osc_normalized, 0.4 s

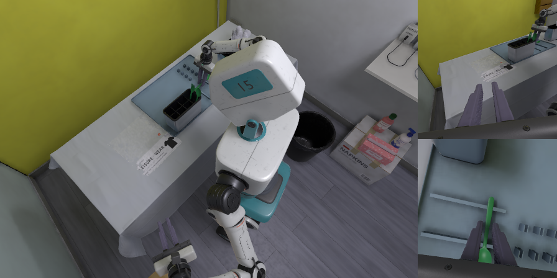R 539 -433 777, 10 19 -98, 98 -17 7, 20. L 205 399 1047, 73 -53 -44, -59 -81 0, 20. Base. Camera -19 447 1990, 24 -40 -88, -88 -48 -1

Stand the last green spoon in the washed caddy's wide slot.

[-0.011, -0.036, 0.005, 0.139, -0.047, 0.013, 0.69, 0.000, 0.000, 0.000, 0.000, 0.000, 0.000, 0.69, 0.000, 0.000, 0.000]
